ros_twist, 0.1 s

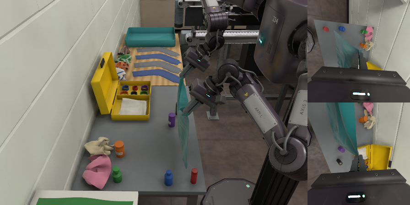R 413 -134 348, 59 0 -81, 81 0 59, 2. L 413 127 345, 59 0 -81, 81 0 59, 3. Base. Camera 506 848 905, 3 -81 -59, -100 -3 -2

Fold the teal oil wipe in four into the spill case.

right_twist: {linear: {x: -0.021, y: -0.019, z: -0.005}, angular: {x: 0.01, y: 0.07, z: -0.01}}
right_gripper: {position: 0.000}
left_twist: {linear: {x: -0.019, y: -0.013, z: -0.005}, angular: {x: -0.02, y: 0.10, z: -0.01}}
left_gripper: {position: 0.003}
cmd_vel: {linear: {x: 0.000, y: 0.000}, angular: {z: 0.00}}
